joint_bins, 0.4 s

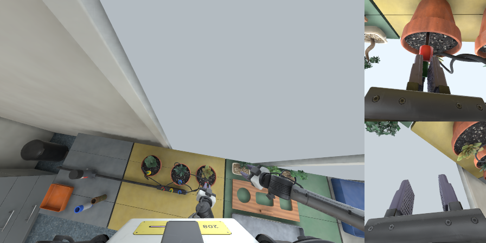R joints -39 81 -27 129 14 -29 34, 203 -357 301, 32 27 -91, -64 77 0, 44. L joints -29 -7 -56 85 -56 -47 49, 109 -151 174, 53 -24 -81, 42 91 0, 12. Torso joints 719. Base. Head 0 69. Camera 216 0 1022, 36 0 -93, 0 -100 0

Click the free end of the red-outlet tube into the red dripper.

128 128 128 128 128 128 128 120 128 128 128 128 128 129 129 120 128 128 128 128 128 128
